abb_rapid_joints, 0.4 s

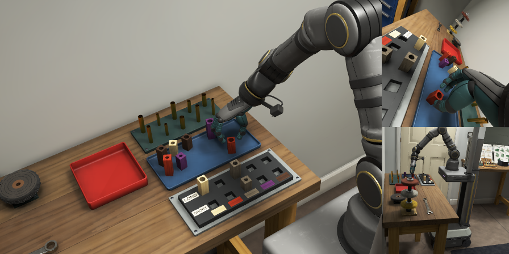R joints 9 27 3 113 57 41 -114, 470 59 874, 0 0 -100, 45 89 0, 28, tips 13 19 104, 20 59 105, 5 60 105. Torso joints 539. Base. Camera -247 513 1673, 67 -33 -67, -50 -86 -8
MoveAbsJ [8.7,27.3,2.6,112.6,56.8,41.1,-114.1], vmax, fine, tool0;
g_MoveTo 27.8;
Set_thumb [12.6,19.0,104.4];
Set_index [20.4,59.2,105.4];
Set_middle [5.3,59.7,104.9];
Set_torso [539.2];
Set_base [0.0,0.0,0.0];

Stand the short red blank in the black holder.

MoveAbsJ [9.2,28.9,3.3,112.6,58.0,39.9,-116.0], vmax, fine, tool0;
g_MoveTo 15.5;
Set_thumb [12.7,25.4,104.4];
Set_index [20.4,50.4,105.5];
Set_middle [5.3,53.7,104.9];
Set_base [0.1,0.0,0.0];
